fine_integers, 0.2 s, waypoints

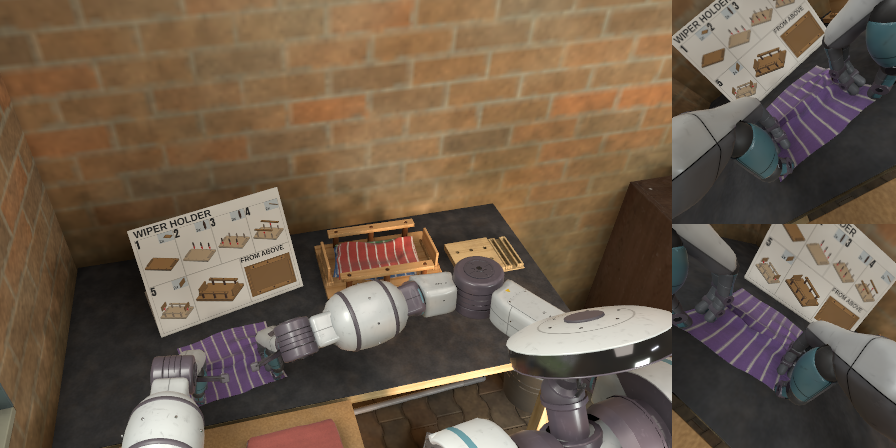R 674 394 21, -1 1 -100, 99 12 -1, 13, tips 21 41 153, 30 73 153, 6 77 155. L 671 580 21, -1 0 -100, -99 16 1, 17, tips 22 -40 153, 29 -77 155, 5 -77 154. Base. Camera -265 565 1261, 73 -26 -63, -35 -94 -1
67367,39432,2100,-20819,-23385,12,1342,2112,4108,15338,2983,7254,15322,589,7725,15471,67140,58034,2097,20288,-23935,-64,1715,2183,-3955,15331,2912,-7747,15511,546,-7673,15424,0,0,0

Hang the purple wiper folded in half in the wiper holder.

66166,39624,1800,-20806,-23360,91,1568,2127,3997,15364,2983,7487,15437,597,7684,15454,66036,58340,1688,20227,-23898,-186,1530,2194,-3958,15372,2922,-7305,15368,543,-7665,15424,3,3,1
